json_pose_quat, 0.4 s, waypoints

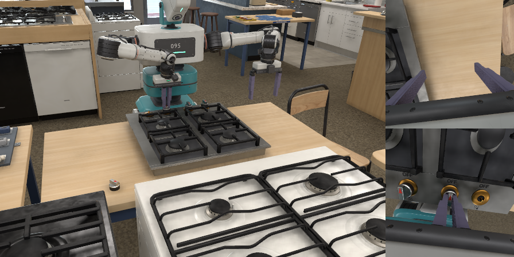R 188 -63 890, -17 0 -99, 2 -100 0, 11. L 369 379 962, -1 0 -100, -3 100 0, 128. Base. Camera 1678 -459 1529, -84 30 -45, 33 94 2
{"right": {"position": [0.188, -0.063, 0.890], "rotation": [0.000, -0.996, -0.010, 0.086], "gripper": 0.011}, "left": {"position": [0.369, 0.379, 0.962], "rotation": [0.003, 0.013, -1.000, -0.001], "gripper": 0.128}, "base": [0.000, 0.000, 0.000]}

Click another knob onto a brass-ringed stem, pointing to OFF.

{"right": {"position": [0.188, -0.064, 0.890], "rotation": [0.001, -0.996, -0.010, 0.087], "gripper": 0.023}, "left": {"position": [0.369, 0.379, 0.961]}}
